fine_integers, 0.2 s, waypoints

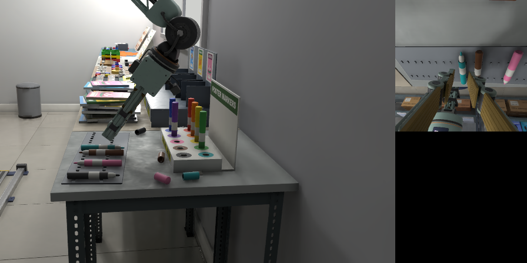R 796 -247 70, -55 16 -82, -24 -97 -2, 32. Base. Camera 823 -1379 388, 18 94 -27, 98 -18 4
79557,-24750,7024,-28914,3442,8977,3243,0,0,0

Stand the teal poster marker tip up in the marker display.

78221,-24422,6620,-29611,1549,9324,3301,3,-9,2
